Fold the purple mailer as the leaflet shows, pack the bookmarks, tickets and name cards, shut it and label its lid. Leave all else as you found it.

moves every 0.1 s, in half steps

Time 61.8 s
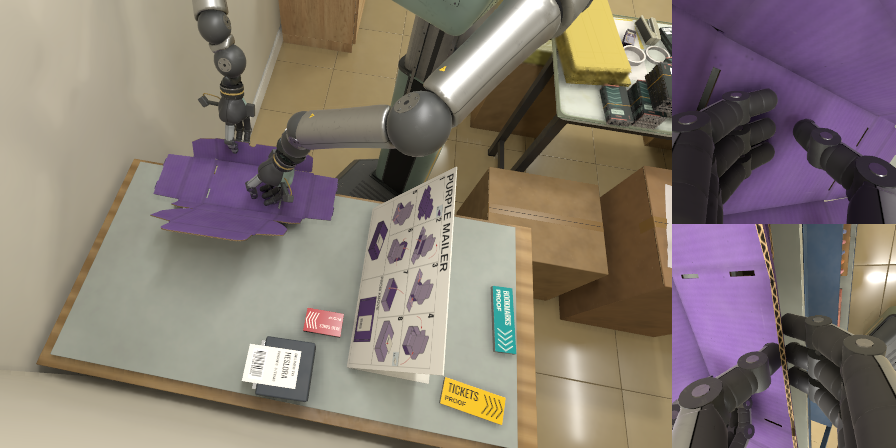C566 R437726407492590457516544588000t500492644i523506646m500507646r477508646e427614497 L457732370452587485418450474012t500516645i523487646m500487646r477487646e538620344

L502518500
R502498500 L500516498r500497501
L500514498i500496502m500496502r500495502
Li500494503m500494503
Li500493503m500493503r500493503
Li500492504m500492504r500492503
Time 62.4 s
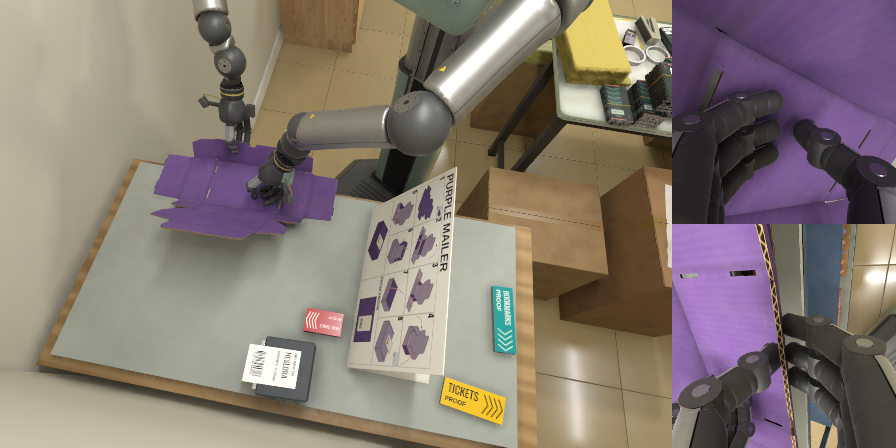C566 R437726407492590457516544588000t500492644i523506646m500507646r477508646e427614496 L456732370452587485418450474009t500516645i523490645m500490645r477490645e538620345

Rt500511495i500493497m500494498r500494498 L502514500i500491504m500491504r500491503
Rt500502500i500499500m500499500r500499500 L502518500i500490504m500491504
Rt500499500i500501500m500501500r500501500 L502522500i500490504m500490504r500490504
Li500489504m500489504
R502488508t500500499i500501499m500501499r500501499 Li500488505r500489504
